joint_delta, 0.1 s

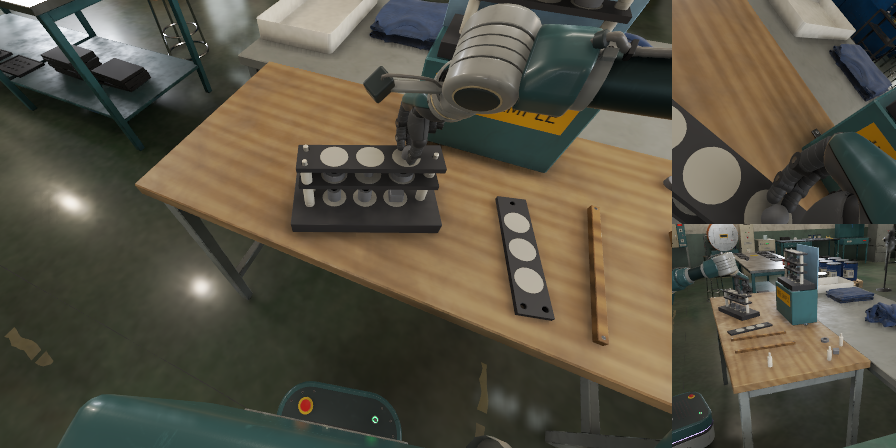R joints 112 43 -105 118 71 -66 67, 518 -50 162, -1 -1 -100, 97 25 -1, 20, tips 15 27 124, 24 62 125, 7 63 125, -10 43 56, -22 42 51. Torso joints 616. Base. Camera 123 9 504, 54 10 -84, 17 -99 0

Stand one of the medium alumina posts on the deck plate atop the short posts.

R520505511495529489482514t500495500i500509500m500508500r500498506l501497504 B500500500
